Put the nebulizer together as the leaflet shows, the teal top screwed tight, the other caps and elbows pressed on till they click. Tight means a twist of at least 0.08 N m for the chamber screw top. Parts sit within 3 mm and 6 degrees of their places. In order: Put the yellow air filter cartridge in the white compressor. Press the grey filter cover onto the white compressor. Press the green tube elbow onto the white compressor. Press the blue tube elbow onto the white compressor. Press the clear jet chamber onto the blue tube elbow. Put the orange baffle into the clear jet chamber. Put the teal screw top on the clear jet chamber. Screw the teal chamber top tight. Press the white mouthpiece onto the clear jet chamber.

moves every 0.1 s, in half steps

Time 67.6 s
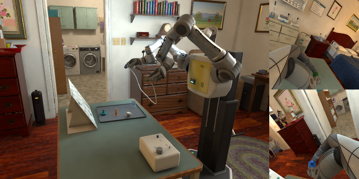C518 R485580660421547462456500590007t516533634i517564635m507548568r489546560e577530725 L526580553415547476473501596002t516463633i517438635m507452568r489453561e575495539

Rt505538483 Lt505464482 B499533500
Rt505538483 Lt505464482 B499544500
Rt505538483 Lt505464482 B499554501
Rt505538483 Lt505464482 B499560501
Rt505538483 Lt505464482 B499564501
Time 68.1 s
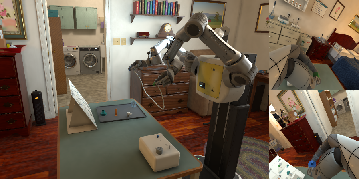C518 R496579634421547462456500590007t516533634i517564635m507548568r489546560e586530702 L537580527415547476473500596002t516463633i517438635m507452568r489453561e584495516

Rt505538483 Lt505464482 B499566501
Rt505538483 Lt505464482 B499565501
Rt505538483 Lt505464482 B499560501
Rt505538483 Lt505464482 B499554501
Rt505538483 Lt505464482 B499545500
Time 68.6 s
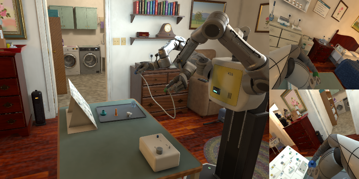C518 R507579604421547461456499590007t516533634i517564635m507548568r489546560e598530672 L549580497415547476472500596002t516463633i517438635m507452568r489453561e597496486

Rt505538483 Lt505464482 B500534500
Rt505538483 Lt505464482 B500522500
Rt505538483 Lt505464482
Rt505538483 Lt505464482
Rt505538483 Lt505464482
